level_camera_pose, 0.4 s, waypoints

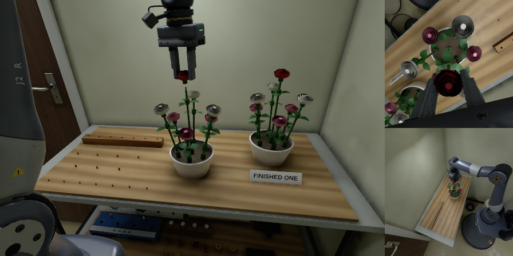R -27 144 566, 3 100 -2, -87 4 49, 36. Base. Camera 477, -2 48 88, 100 4 0
R493536391503600498413504549036 B500500500

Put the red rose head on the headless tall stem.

R494539391503600499413504549032
